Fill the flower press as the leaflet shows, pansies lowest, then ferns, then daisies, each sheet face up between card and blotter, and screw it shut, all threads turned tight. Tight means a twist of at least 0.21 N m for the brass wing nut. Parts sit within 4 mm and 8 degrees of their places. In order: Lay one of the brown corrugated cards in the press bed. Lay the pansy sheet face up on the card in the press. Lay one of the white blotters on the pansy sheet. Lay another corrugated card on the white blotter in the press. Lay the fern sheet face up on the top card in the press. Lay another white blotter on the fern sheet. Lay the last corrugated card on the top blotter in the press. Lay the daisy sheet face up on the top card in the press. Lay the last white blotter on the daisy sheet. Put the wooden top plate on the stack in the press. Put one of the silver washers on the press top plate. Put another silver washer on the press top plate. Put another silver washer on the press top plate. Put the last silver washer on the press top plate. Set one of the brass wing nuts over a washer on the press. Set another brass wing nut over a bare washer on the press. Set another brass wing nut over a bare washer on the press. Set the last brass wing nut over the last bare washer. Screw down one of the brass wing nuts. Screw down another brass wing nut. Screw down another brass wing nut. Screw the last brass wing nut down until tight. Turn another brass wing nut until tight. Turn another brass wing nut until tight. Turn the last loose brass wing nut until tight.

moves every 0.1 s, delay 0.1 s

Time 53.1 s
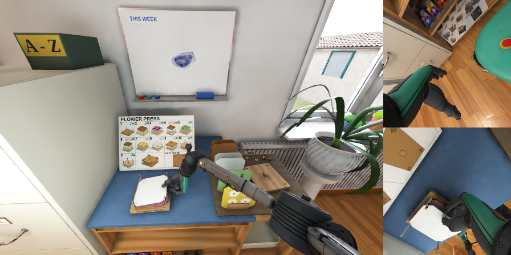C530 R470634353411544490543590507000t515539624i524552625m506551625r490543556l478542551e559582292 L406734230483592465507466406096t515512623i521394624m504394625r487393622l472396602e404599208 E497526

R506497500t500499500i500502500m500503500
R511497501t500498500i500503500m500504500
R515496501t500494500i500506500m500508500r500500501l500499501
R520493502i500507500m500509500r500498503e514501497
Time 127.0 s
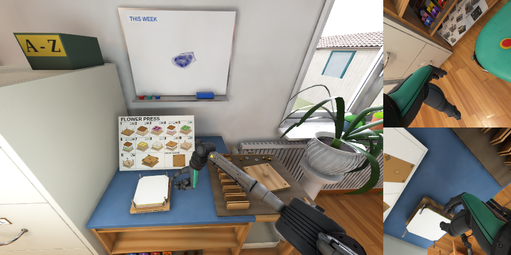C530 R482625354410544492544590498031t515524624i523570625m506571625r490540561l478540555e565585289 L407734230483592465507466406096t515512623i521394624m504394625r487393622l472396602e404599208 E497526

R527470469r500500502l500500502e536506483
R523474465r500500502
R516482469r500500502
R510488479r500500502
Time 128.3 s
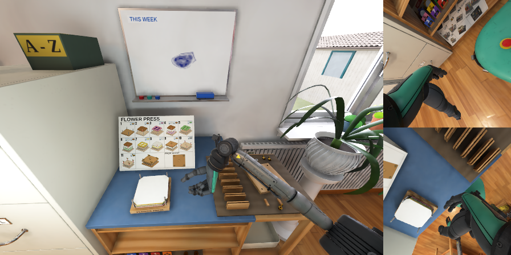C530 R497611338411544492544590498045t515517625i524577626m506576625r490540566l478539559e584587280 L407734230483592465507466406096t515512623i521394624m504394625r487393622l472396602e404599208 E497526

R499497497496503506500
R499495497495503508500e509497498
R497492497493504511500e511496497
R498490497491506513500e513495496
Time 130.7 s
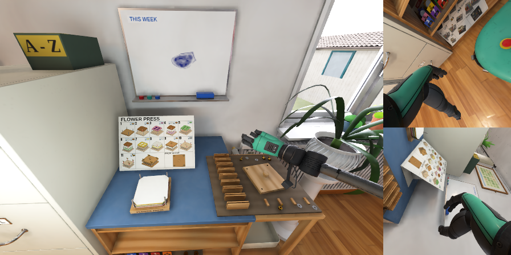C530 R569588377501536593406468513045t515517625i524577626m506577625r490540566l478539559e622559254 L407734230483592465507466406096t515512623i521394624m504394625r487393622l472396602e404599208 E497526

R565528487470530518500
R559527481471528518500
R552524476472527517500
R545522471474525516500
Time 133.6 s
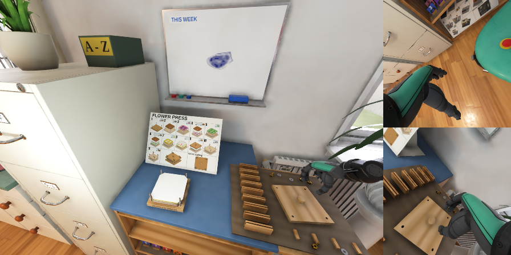C530 R616614340500600500490500599045t515517625i524577626m506577625r490540566l478539559e628535237 L406734229483592465507466406096t515512623i521394624m504394625r487393622l472396602e404599207 E497526

hold
hold
E499501
E483509
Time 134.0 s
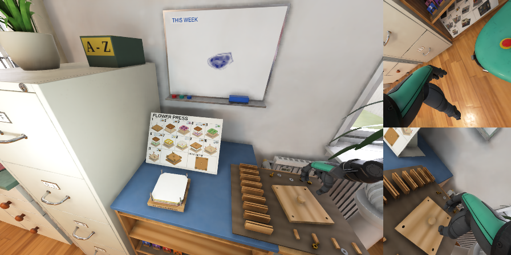C530 R616614340500600500490500599045t515517625i524577626m506577625r490540566l478539559e628535238 L406734230483592465507466406096t515512623i521394624m504394625r487393622l472396602e404599208 E497526

E455525
E422544
E401556
E401556
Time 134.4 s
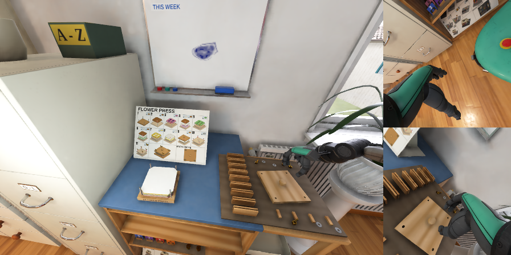C534 R600612355500600500477500597045t515517625i524577626m506577625r490540566l478539559e626533256 L407732218488592463520466408096t515512623i521394624m504394625r487393622l472396602e408597196 E489531

E423543
hold
hold
hold
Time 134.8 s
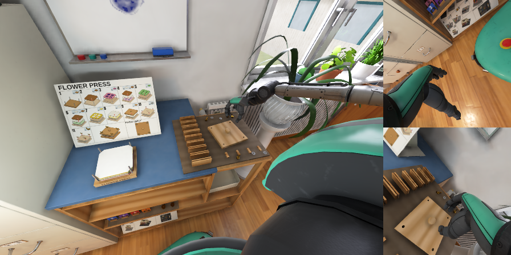C545 R550608384500600500445500583045t515517625i524577626m506577625r490540566l478539559e609529299 L417729188501592461550466420096t515512623i521394624m504394625r487393622l472396602e425593168 E469542

hold
hold
hold
hold
R500506500500503500500
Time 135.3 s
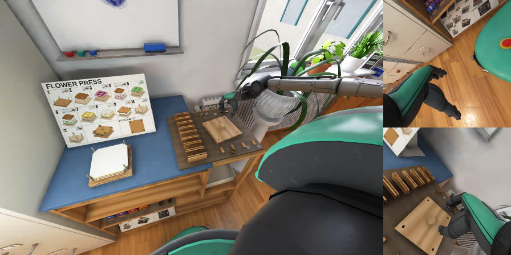C546 R547608385500600500443500582045t515517625i524577626m506577625r490540566l478539559e607529302 L418728186502592461552466422096t515512623i521394624m504394625r487393622l472396602e426593166 E467543

R501513500500506500500
R502521500500510500500
R502525501500512500500
R501526501500510500500
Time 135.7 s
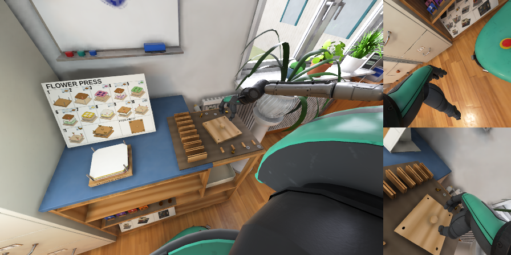C546 R547614385500600500451500587045t515517625i524577626m506577625r490540566l478539559e607531303 L418728186502592461552466422096t515512623i521394624m504394625r487393622l472396602e426593166 E467543

R501523500501506500500
R501514500501503500500
hold
hold
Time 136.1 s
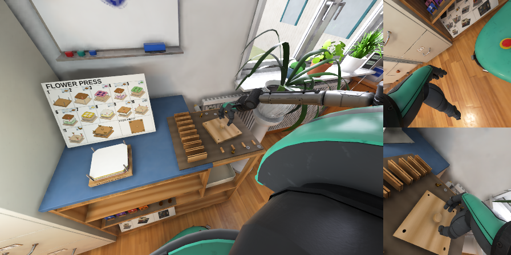C546 R547622385499600500458500591045t515517625i524577626m506577625r490540566l478539559e605535304 L418728186502592461552466422096t515512623i521394624m504394625r487393622l472396602e426593166 E467543

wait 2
R497506500500500499500
R494512500
R494518500
R497518500
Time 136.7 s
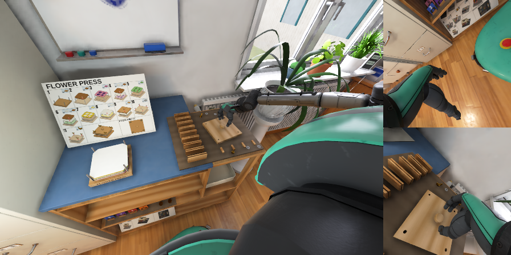C546 R546624385500600500458500591045t515517625i524577626m506577625r490540566l478539559e605537305 L418728186502592462552466422096t515512623i521394624m504394625r487393622l472396602e426593166 E467543

R499517499
R500513499
R500508499
R500503500
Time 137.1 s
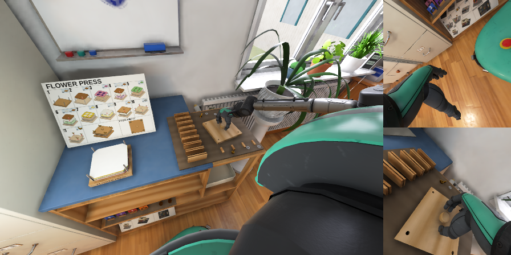C546 R545631385500600500458500591045t515517625i524577626m506577625r490540566l478539559e603541306 L418728186502592461552466422096t515512623i521394624m504394625r487393622l472396602e426593166 E467543

hold
hold
Rt500504500i500496500m500497500
Rt500506500i500494500m500495500
Ri500494500m500495500
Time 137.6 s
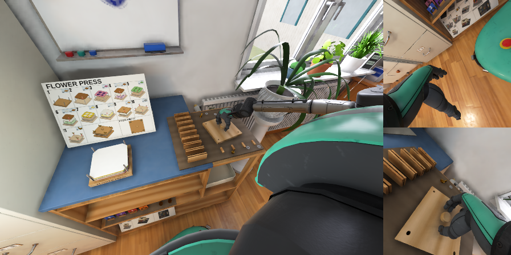C546 R545632385500600500458500591044t515517625i524576626m506576625r490540566l478539559e603541307 L418728186502592461552466422096t515512623i521394624m504394625r487393622l472396602e426593166 E467543

Rt500505500i500494500m500495500
Rt500505500i500494500m500495500
Rt500505500i500494500m500495500
Rt500505500i500494500m500495500
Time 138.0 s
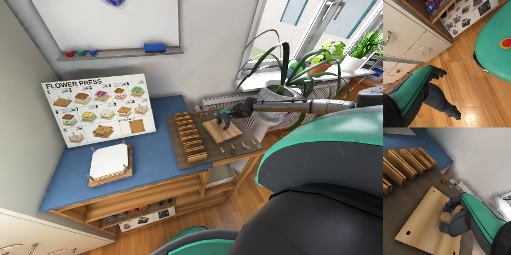C546 R545632385500600500458500591030t515524625i524568626m506569625r490540566l478539559e603541307 L418728186502592461552466422096t515512623i521394624m504394625r487393622l472396602e426593166 E467543

Rt500506500i500494500m500495500
Rt500506500i500499500m500495500
Rt501506498i499496498m500498499
Rt502517495i498491497m500493497r500500498l501500498
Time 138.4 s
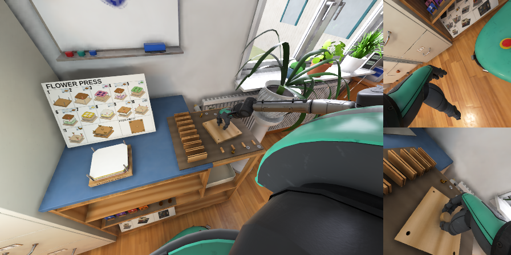C546 R545632385500600500458500591022t515528625i524564626m506565626r490540566l478539559e603541307 L418728186502592461552466422096t515512623i521394624m504394625r487393622l472396602e427593166 E467543

Rt502525490i498486495m499489494r500500497
Rt502520493i498488496m500491496l501500497
Rt502520493i498488496m500490496r500500497
Rr500500497l500500498
Rr500500497l500500498
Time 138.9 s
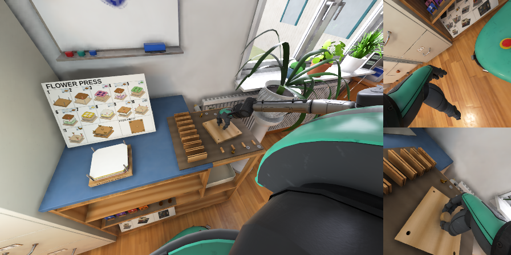C546 R546632385500600500458500591020t515529624i524563625m506564625r490540562l479540556e603541307 L418728186502592461552466422096t515512623i521394624m504394625r487393622l472396602e427593166 E467543

hold
Ri498488497r500500497l500501498
hold
hold
R500498500r500501498l500501498
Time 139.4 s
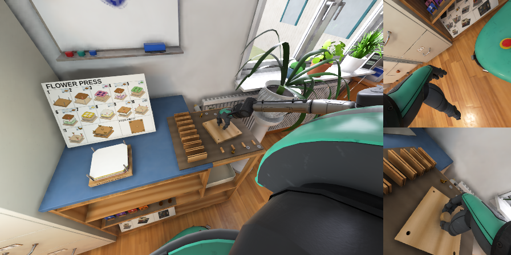C546 R545632385500600500458500591020t515529624i524563626m507564625r490540558l479540553e603541307 L418728186502592461552466422096t515512623i521394624m504394625r487393622l472396602e426593166 E467543

R500491500
R499481500
R497470499t502523493i498487496m499490496r499501499
R493463497t502525491i498486495m499488495r499502499
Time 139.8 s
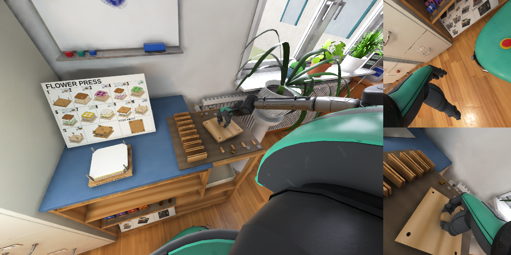C546 R545627385500600500458500591020t515529624i524563626m507564625r491541557l478541551e604539306 L418728186502592461552466422096t515512623i521394624m504394625r487393622l472396602e426593166 E467543

R479464492500501500500t503528489i497485494m499487494
R464471485
R453480481500501500500
R450485480500501500500i497485495r500501500
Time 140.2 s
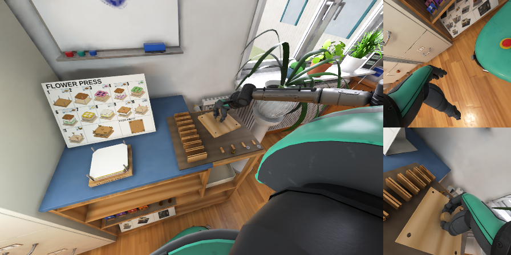C546 R536614381501600500459500591019t514530624i524563626m506564625r490542556l478541551e605535305 L418728186502592461552466422096t515512623i521394624m504394625r487393622l472396602e426593166 E467543

R449488479500502500500
R449488479
R449490478499501500500
R449490478500501501500
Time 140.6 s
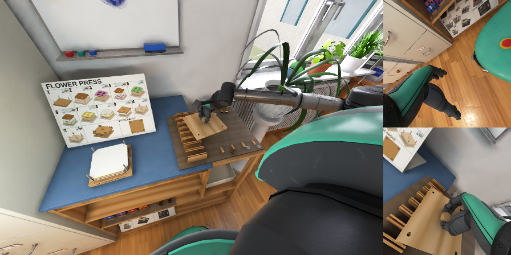C546 R515610372501600500461500592019t514530624i524563626m506564625r490543556l478541551e600544310 L418728186502592461552466422096t515512623i521394624m504394625r487393622l472396602e426593166 E467543

R448491478500502501500e470529518
R448492478e464528519
R448493478500501500500e460528518
R449495478500501500500e457527516
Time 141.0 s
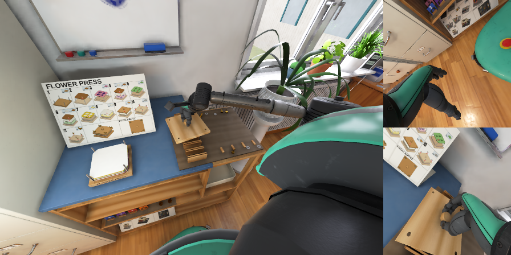C546 R494606363500600500463500593019t514530624i524563626m506564625r490543556l478541551e589556317 L418728186502592461552466422096t515512623i521394624m504394625r487393622l472396602e426593166 E467543

R449495478500501500500e453525514
R448496478500501500500e450522512
R448498478500501500500e448518509
R448499478500502500500e447515506
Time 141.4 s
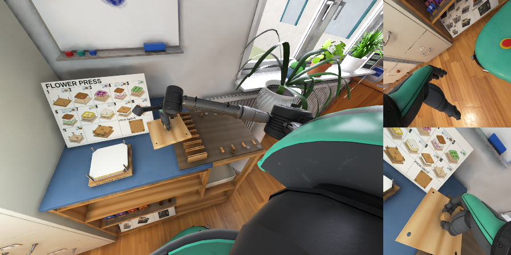C546 R473605355500600500464500593019t514530624i524563626m506564625r490543556l478541551e570566322 L418728186502592461552466422096t515512623i521394624m504394625r487393622l472396602e426593166 E467543

R449501478e447513502
R449503477500501500500e447510499
R449504478500501500500e448507496
R449504478t504527490i498483494e448505493
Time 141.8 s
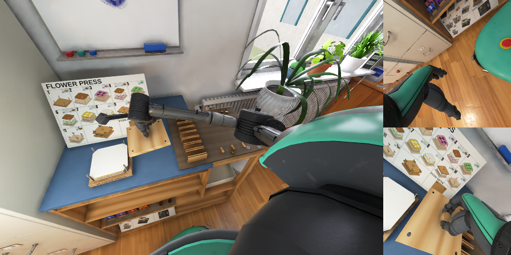C546 R453606346501600500466501594019t514530624i524563626m506564625r490543556l478541551e549572324 L418728186502592461552466422096t515512623i521394624m504394625r487393622l472396602e427593166 E467543

R449504478500501501500e449503490
R451505478500501501500e451501488
R460508482501501501500e461500487
R472512487501501500500e473502489
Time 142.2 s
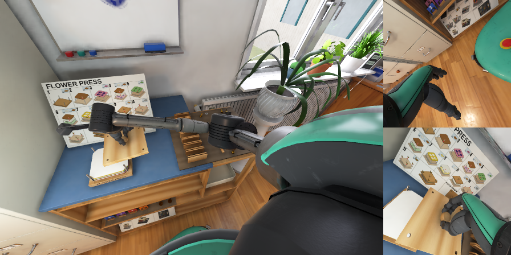C546 R432608337501600499468501595019t514530624i525562626m506564625r490543556l478541551e528573320 L418728186502592462552466422096t515512623i521394624m504394625r487393622l472396602e427593166 E467543

R486508494e487501493
hold
hold
hold
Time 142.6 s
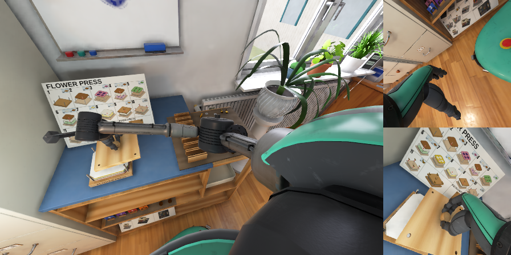C546 R427611335501600500469500595019t514530624i525562626m506564625r490543556l478541551e520573317 L418729186502592461552466422096t515512623i521394624m504394625r487393622l472396602e427593166 E467543

hold
hold
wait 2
R500499500
R498500498
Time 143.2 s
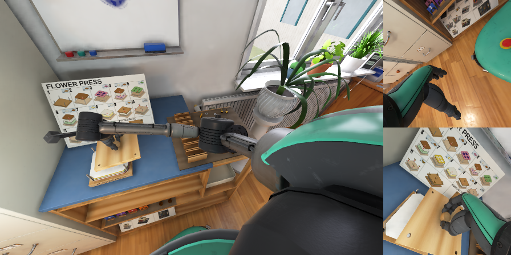C546 R427611335501600500469500595019t514530624i525562626m506564625r490543556l478541551e520574317 L418729186502592461552466422096t515512623i521394624m504394625r487393622l472396602e427593166 E467543

R496500497500501500500
R495499496
R495499497500501501500
R495499497
